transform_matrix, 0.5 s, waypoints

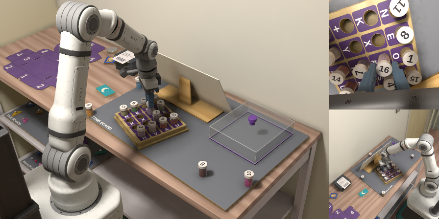R 496 94 88, -1 0 -100, 49 87 0, 28. Base. Camera -397 -885 996, 57 58 -58, 68 -73 -5
matrix: -0.870 0.493 -0.006 0.496 0.493 0.870 0.002 0.094 0.006 -0.001 -1.000 0.088; gripper: 0.028
base: 0.000 0.000 0.000

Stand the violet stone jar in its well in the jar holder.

matrix: -0.874 0.485 -0.005 0.497 0.485 0.874 0.003 0.094 0.006 0.000 -1.000 0.074; gripper: 0.024
